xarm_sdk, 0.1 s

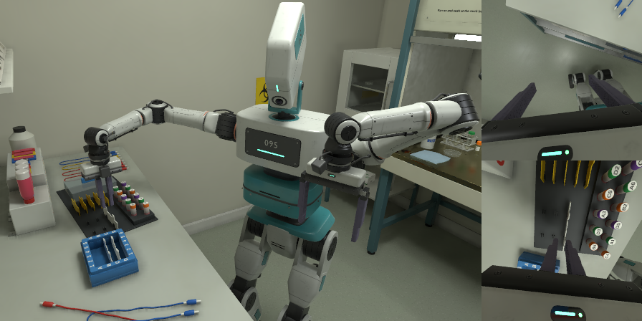R 426 -522 109, 0 1 -100, -95 30 0, 18. L 342 277 280, 0 0 -100, 0 -100 0, 128. Base. Camera 1074 496 781, -76 -50 -41, -56 83 2
right.set_servo_cartesian([425.9, -522.1, 109.1, -179.9, 0.3, -107.4])
right.set_gripper_position(121)
left.set_servo_cartesian([341.9, 277.4, 279.8, 179.9, 0.0, 0.0])
left.set_gripper_position(850)
base.move(0.0, 0.0, 0.0)

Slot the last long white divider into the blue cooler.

right.set_servo_cartesian([410.9, -542.2, 97.5, -180.1, 0.1, -107.2])
left.set_servo_cartesian([342.0, 277.5, 279.7, 180.0, 0.0, 0.0])
